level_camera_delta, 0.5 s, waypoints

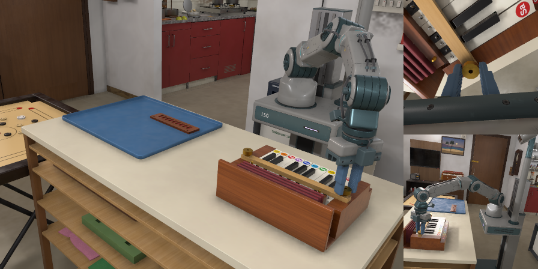R 348 435 741, -1 100 -1, 95 1 33, 26. Base. Camera 551, 2 39 92, 100 -4 0

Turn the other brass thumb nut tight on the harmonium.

R500499500500465501511 B500500500
